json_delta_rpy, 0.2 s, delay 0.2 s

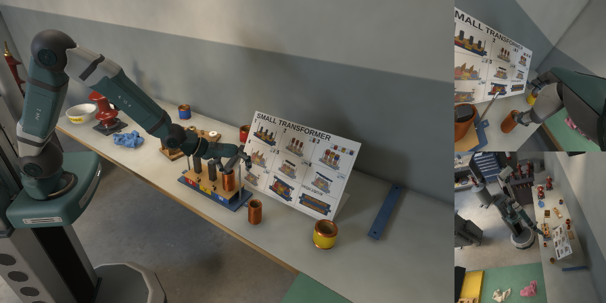R 638 35 216, 36 12 -93, 93 -12 34, 63, tips 15 8 125, 21 86 126, 4 86 126. Base. Camera 599 -732 814, 2 82 -57, 100 -5 -4

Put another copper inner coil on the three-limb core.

{"arm": {"position": {"x": 1.6, "y": -11.2, "z": -9.2}, "rotation": {"roll": 6.3, "pitch": -0.1, "yaw": -5.1}}}
